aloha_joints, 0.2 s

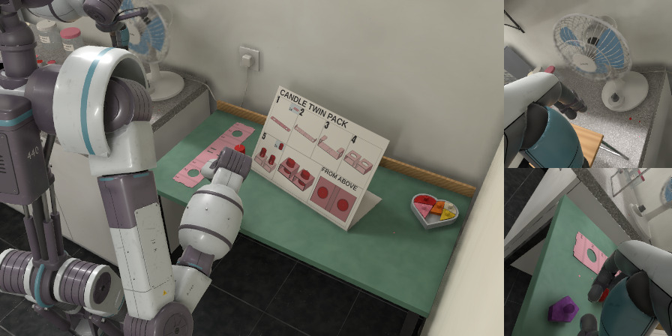R joints -22 13 27 140 52 -74 -66, 323 -340 860, 29 -19 -94, 60 80 2, 9, tips 24 37 133, 26 79 135, 9 54 93. L joints 109 29 -87 132 68 -115 125, 502 11 1186, 0 0 -100, -88 -48 0, 119, tips 21 14 152, 30 -130 154, 6 -130 154. Torso joints 540. Base. Camera -720 -657 1911, 73 16 -66, 21 -98 -1
[1.896, 0.503, -1.513, 2.312, 1.189, -2.007, 2.188, 1.00, 0.021, 0.014, 0.152, 0.030, -0.130, 0.154, 0.006, -0.130, 0.154, -0.388, 0.226, 0.477, 2.446, 0.902, -1.299, -1.152, 0.08, 0.024, 0.037, 0.133, 0.026, 0.079, 0.135, 0.009, 0.054, 0.093, 0.540, 0.000, 0.000, 0.000]

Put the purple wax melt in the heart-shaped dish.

[1.896, 0.503, -1.513, 2.312, 1.189, -2.007, 2.188, 1.00, 0.021, 0.013, 0.152, 0.030, -0.130, 0.154, 0.006, -0.130, 0.154, -0.383, 0.215, 0.443, 2.414, 0.875, -1.268, -1.172, 0.08, 0.024, 0.037, 0.133, 0.026, 0.079, 0.135, 0.009, 0.054, 0.093, 0.540, 0.000, 0.000, 0.000]
